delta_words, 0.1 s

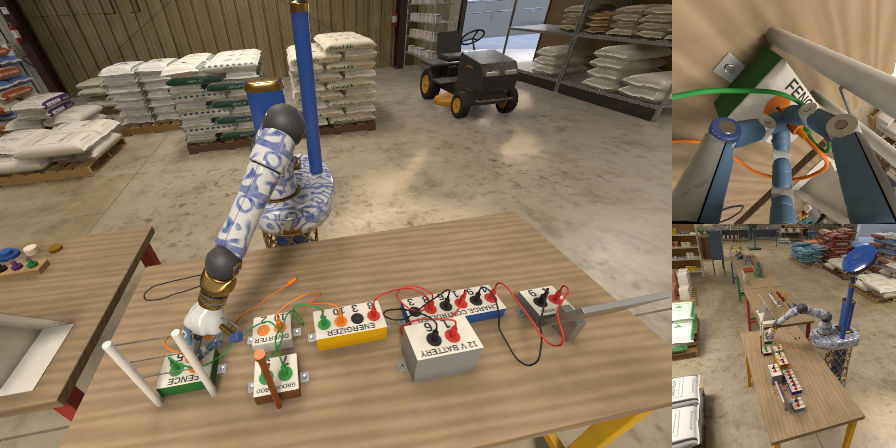R -365 645 378, -40 84 -35, -75 -53 -40, 2, tips 0 -6 143, 12 1 145, -10 3 145. Base. Camera 714, -3 60 80, 100 6 0

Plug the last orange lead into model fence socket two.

R down 1 tipaway 0 close 2t500501499i490499495m510497495 B500500500
